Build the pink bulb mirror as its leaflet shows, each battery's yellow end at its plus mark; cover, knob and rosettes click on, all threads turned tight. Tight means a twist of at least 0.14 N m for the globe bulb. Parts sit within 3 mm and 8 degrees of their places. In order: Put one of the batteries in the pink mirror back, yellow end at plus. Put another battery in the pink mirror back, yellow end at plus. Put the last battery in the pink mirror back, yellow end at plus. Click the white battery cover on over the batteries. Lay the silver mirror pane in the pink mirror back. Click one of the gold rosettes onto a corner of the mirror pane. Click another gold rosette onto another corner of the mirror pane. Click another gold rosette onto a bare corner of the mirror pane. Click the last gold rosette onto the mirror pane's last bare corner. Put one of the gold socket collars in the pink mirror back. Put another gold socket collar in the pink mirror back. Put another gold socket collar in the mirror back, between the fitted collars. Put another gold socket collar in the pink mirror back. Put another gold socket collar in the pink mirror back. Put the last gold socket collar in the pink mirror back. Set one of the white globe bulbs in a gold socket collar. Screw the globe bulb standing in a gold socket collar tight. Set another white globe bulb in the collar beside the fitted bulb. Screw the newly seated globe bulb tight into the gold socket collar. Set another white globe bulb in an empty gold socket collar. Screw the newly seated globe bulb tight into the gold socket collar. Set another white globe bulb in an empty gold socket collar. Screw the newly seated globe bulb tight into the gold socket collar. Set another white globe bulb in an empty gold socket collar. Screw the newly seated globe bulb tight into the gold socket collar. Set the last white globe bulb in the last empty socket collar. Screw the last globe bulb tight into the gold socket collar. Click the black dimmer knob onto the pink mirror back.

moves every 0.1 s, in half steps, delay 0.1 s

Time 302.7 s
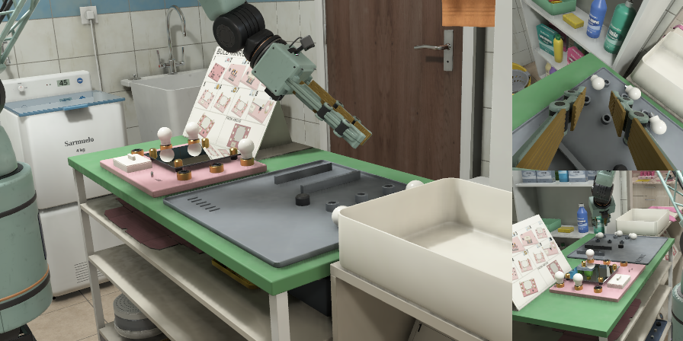C516 R551582565567565464467482407046e435425598

R565558465
R541536478
hold
R498496500
hold
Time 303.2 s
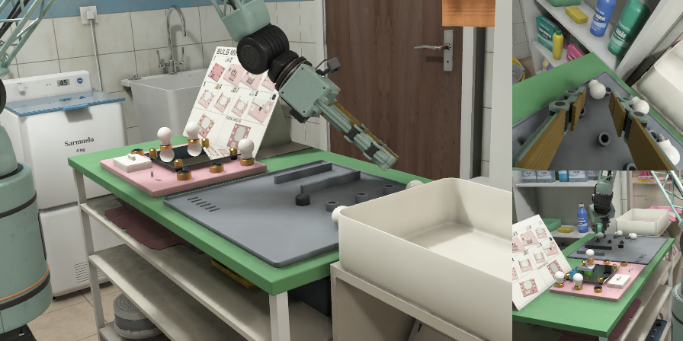C516 R560589560568564464470480407046e444433594

R502504498
R515514493
R526526487
R524524487
R511508494
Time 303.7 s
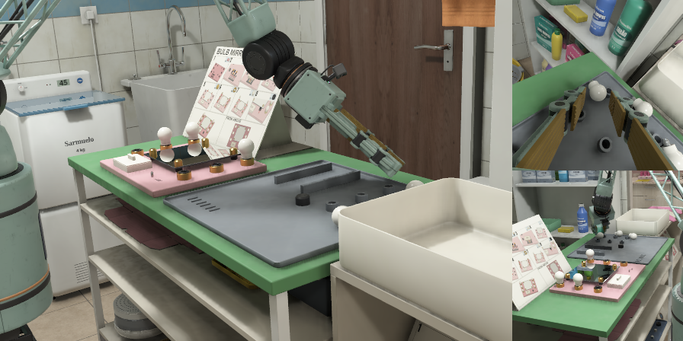C516 R564594557567564464469480407046e448436593

hold
hold
R500500500
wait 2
R507506497
R515512491
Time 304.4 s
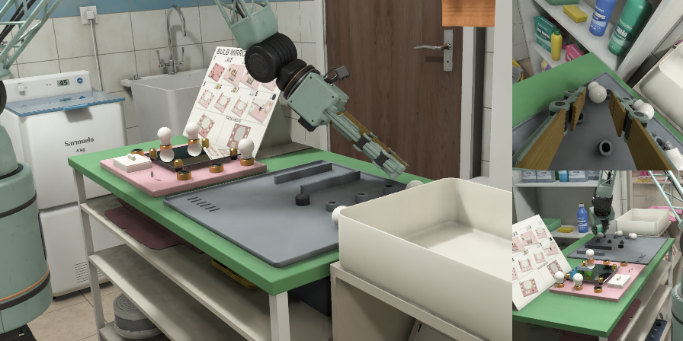C516 R564594557568564464469481407046e449437593

R524522485
R528526484
R528528486
R524522489
R513512491
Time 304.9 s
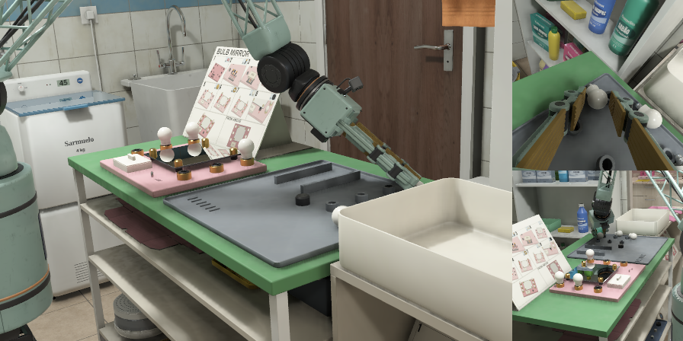C516 R571600554568564464469480407046e455444590

R507508495
hold
R502500500
hold
R500500500500500500485
hold
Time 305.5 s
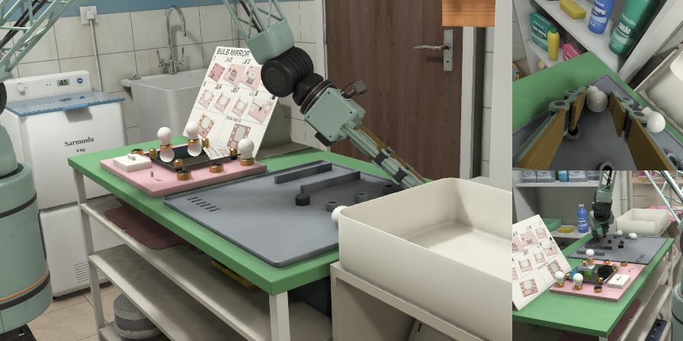C516 R572601553568564464469481407046e456445590

hold
hold
hold
R500500500500500500492
hold
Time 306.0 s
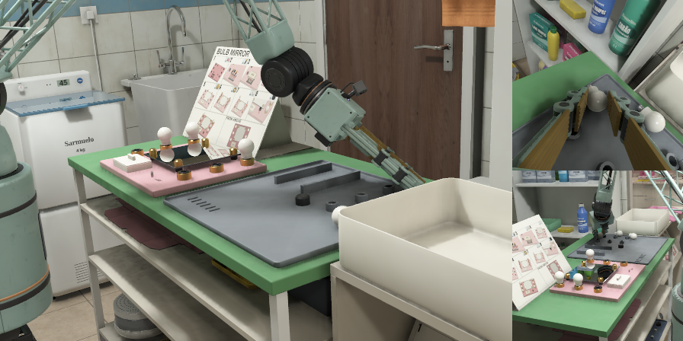C516 R572601553568564464469481407036e456445590

hold
R500480500
R500458500
R498430500
R498416500
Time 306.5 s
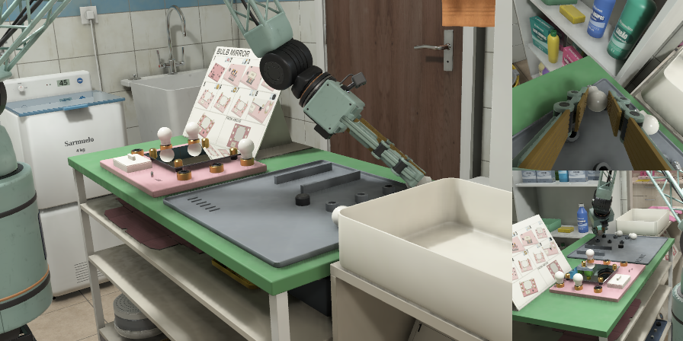C516 R572593553568564464469481407036e451440590

R483406509496496503500
R465410521489492508500
R436440539480488514500
R415474553474484521500
R402496560470480524500
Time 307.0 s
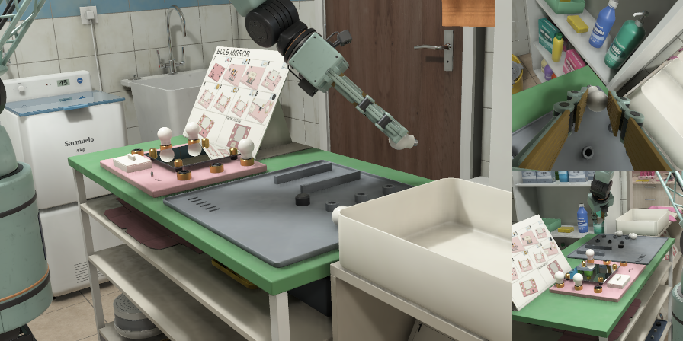C516 R562575559566565464478470407036e437426594

R400500560469480528500
R398500561469480530500
R398502561471480530500
R397502559472478532500
R399502558472476532500
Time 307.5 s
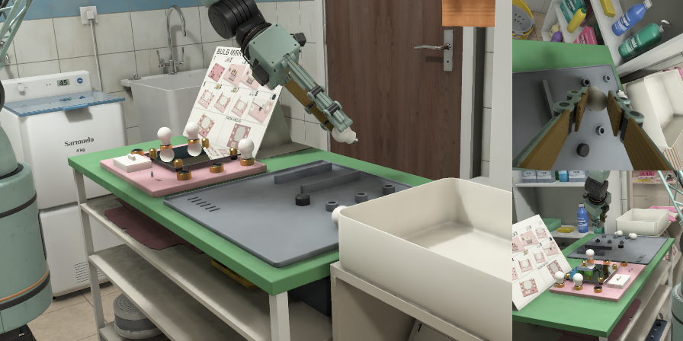C516 R536574575560568458506444417036e425417606

R398502561472476534500
R398500561472476534500
R400500560472474534500
R400500560472474536500
R400500560472472536500
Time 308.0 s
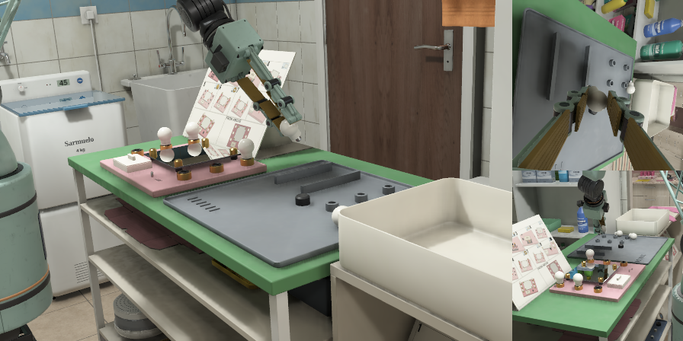C516 R510573591552572454541432440036e412410618

R398502561472470536500
R399502558474470536500
R399500558475470538500
R400502560475468539500
R403508557477470537500
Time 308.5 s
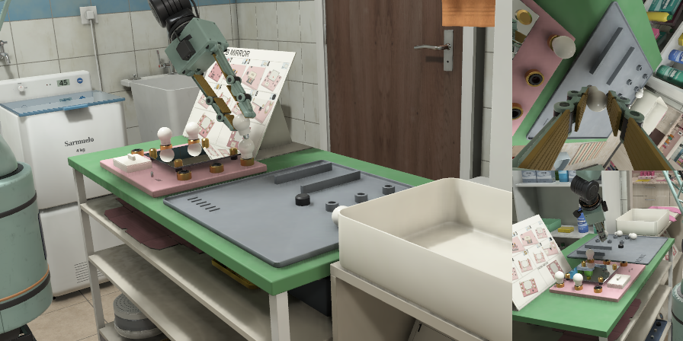C516 R481572609544574449576440477036e396404630

R425536545483476530500
R452566528488486523500
R480574512494494513500
R493562503
R498536500
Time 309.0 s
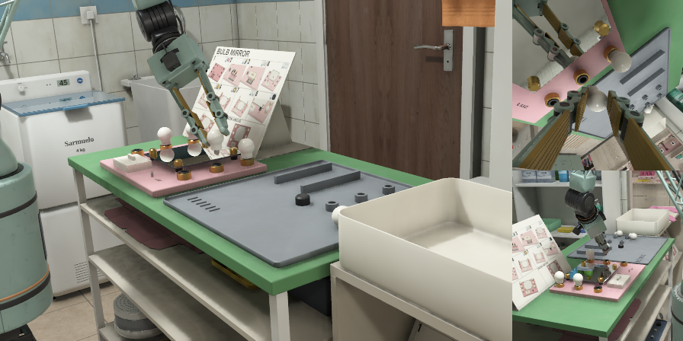C516 R470584616539575446587450493036e401409641

R500518500
hold
hold
hold
hold
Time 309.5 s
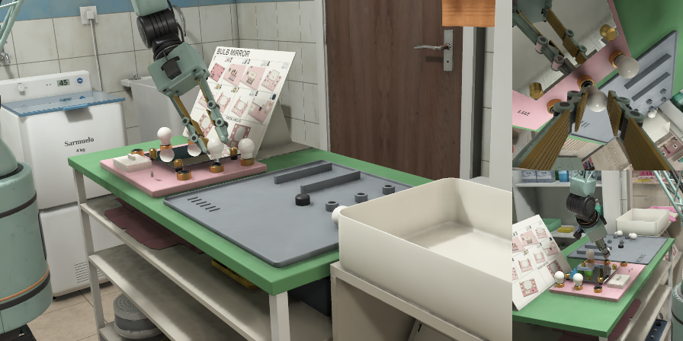C516 R470588616539576447587451493036e406411643

R500500500500500502500
R500502498498500502500
R500506498498500502500
R500510500
R500512500
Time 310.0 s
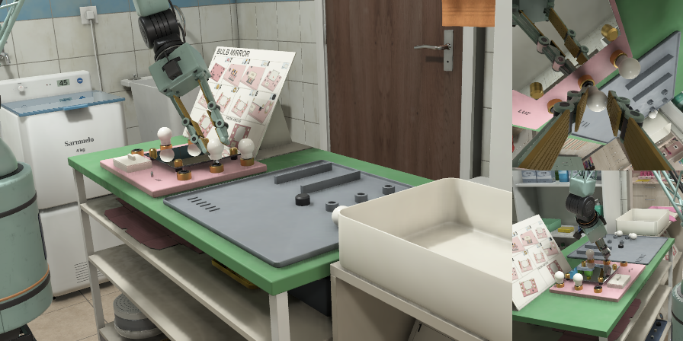C516 R470589616537576447588452493036e406412643

R500510500
R502506500
R502504500
hold
hold
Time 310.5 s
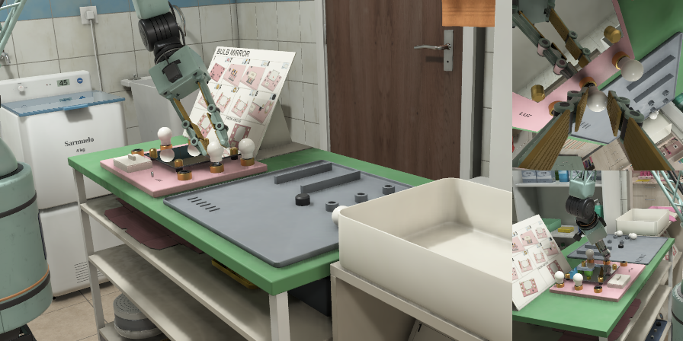C516 R470590616538576447587452493036e408413644

R500500500500500500500
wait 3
R500500500500500500514
R502502500
hold
hold
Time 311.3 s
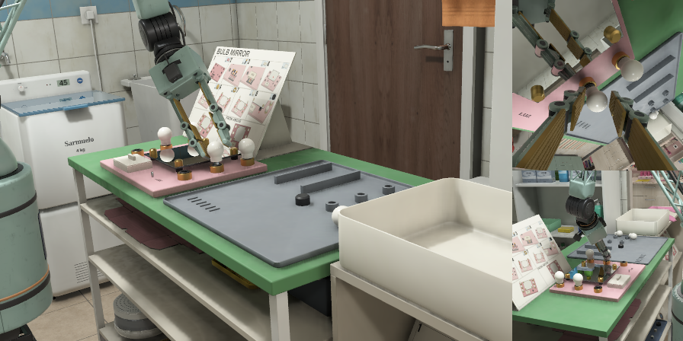C516 R470590616538576447587452493050e408413644

hold
hold
R501498496521522494500
R503498493542544488500
R504496489551556488500
R505498493549560490500
